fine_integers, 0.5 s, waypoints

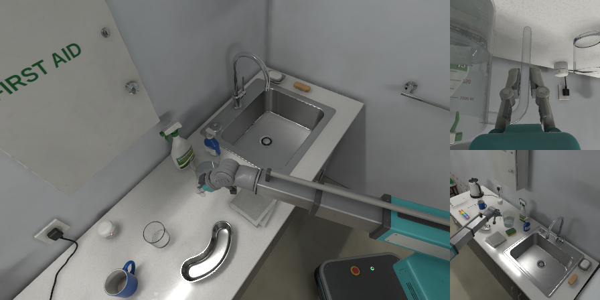R 442 800 1050, 18 61 -77, -97 22 -6, 11. Camera 2 668 1864, 60 2 -80, -10 -99 -10
44181,80025,104976,-16013,19554,5044,1071

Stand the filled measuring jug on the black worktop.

39677,85330,104961,-16846,18861,5153,13
